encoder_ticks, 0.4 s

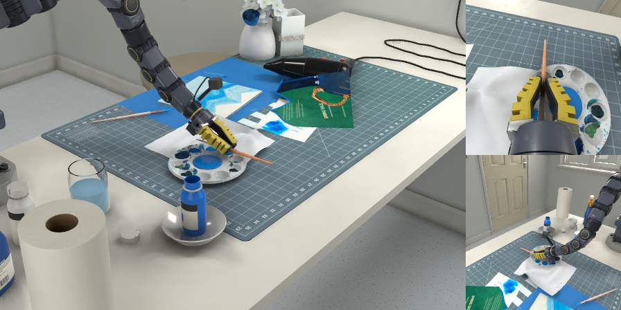R joints 28 25 -15 21 -81 16 -24, 434 -293 41, 11 -83 -54, -99 -13 0, 2. Camera -512 -1106 715, 67 56 -49, 65 -76 1
2371,2328,1878,2290,1124,2236,1780,2

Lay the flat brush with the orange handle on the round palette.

2378,2335,1875,2287,1119,2238,1786,0
